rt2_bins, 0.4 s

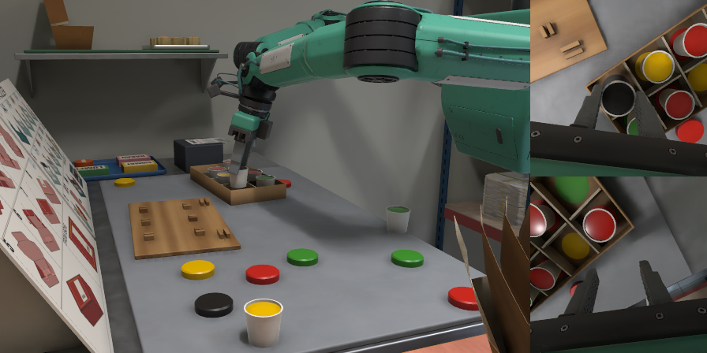R 565 -323 104, 0 0 -100, -24 -97 0, 51. L 628 -116 86, 24 -13 -96, -46 -89 0, 39. Base. Camera 770 993 332, -17 -96 -23, -98 18 0

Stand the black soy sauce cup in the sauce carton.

0 128 128 128 128 128 128 137 128 128 109 128 128 128 170 128 128 128
